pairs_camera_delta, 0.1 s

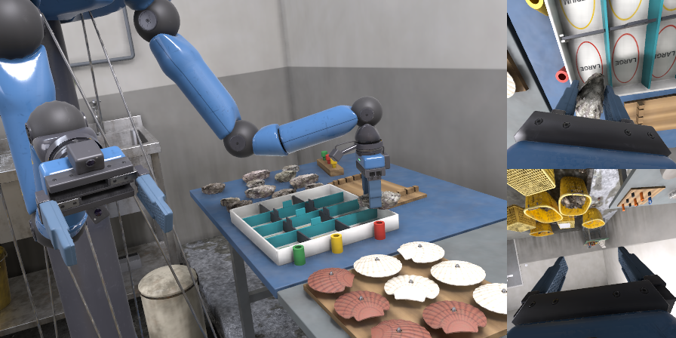R -143 66 491, 55 54 -63, 82 -25 51, 94. L 301 76 1177, 13 95 27, -2 -27 96, 46. Base. Camera 501, -13 -96 -26

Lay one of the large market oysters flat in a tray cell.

R: position x=+0 y=+0 z=+0 | L: position x=-26 y=+11 z=-7 rotation rx=-2.3 ry=-15.4 rz=-4.3 grip=-3 | base forward=+0 left=+0 turn_left=+0.0
